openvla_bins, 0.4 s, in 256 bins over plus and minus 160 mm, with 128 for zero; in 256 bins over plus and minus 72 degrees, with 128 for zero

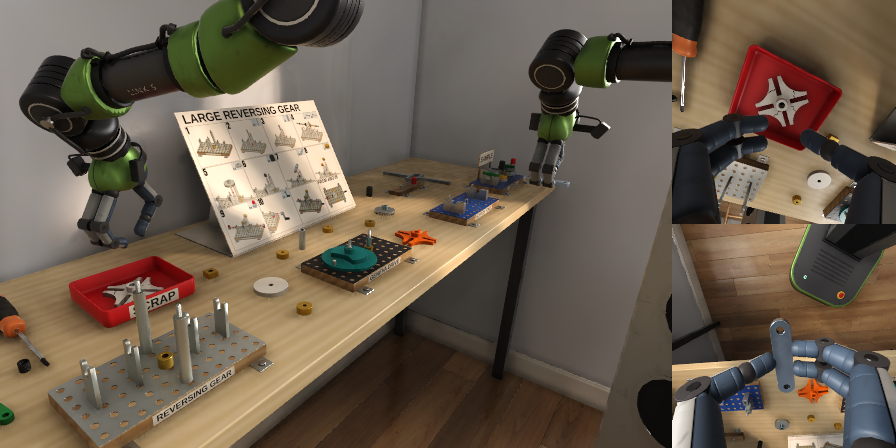R 402 -74 865, -2 94 35, -61 27 -75, 13, tips 0 -16 128, 12 15 130, -12 15 130. L -324 27 706, -3 94 35, 35 -32 88, 31, tips 0 25 129, 12 -23 131, -12 -23 131. Base. Camera 1177, 2 -94 -35

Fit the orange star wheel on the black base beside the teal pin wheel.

128 128 128 128 128 128 0 128 128 128 128 128 128 128 128 128 187 92 149 127 139 132 62 128 128 128 128 128 128 128 128 128 128 128 128
